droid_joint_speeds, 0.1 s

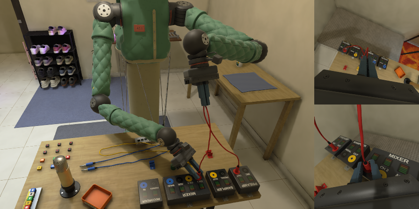R joints 37 10 -45 79 -147 43 -1, 937 120 63, 61 56 -56, 67 -74 0, 23. L joints 77 32 -67 99 -130 96 67, 908 113 416, 52 9 -85, 18 -98 0, 3. Torso joints 777. Base. Camera 1482 -157 817, -82 14 -56, 17 99 1

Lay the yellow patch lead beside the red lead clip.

[-0.13, 0.20, 0.06, 0.44, -0.04, 0.20, 0.12, 0.75, 0.00, 0.00, 0.00, 0.01, 0.00, 0.01, 0.01, 1.00, 0.000, 0.000, 0.000, 0.00]
